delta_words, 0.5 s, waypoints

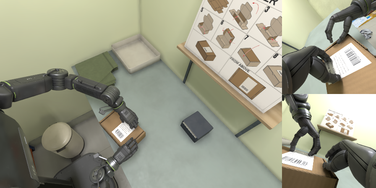R -67 762 219, 41 57 71, 62 -75 25, 14, tips 12 26 105, 18 53 105, 3 53 106, -11 53 102, -24 55 92. L -82 767 309, 1 100 -1, -78 2 63, 47, tips 18 -6 104, 17 -61 104, 3 -69 105, -11 -64 102, -23 -66 92. Base. Camera 1650, -2 84 55, 100 2 0

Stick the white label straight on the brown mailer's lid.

R down 4 tipaway 0 open 18t497481501i500499500m500500500r500500500l500500500 L right 3 down 3 away 1 tipaway 0 close 28t496478498i500507500m500507500r500506500l500505500 B500500500
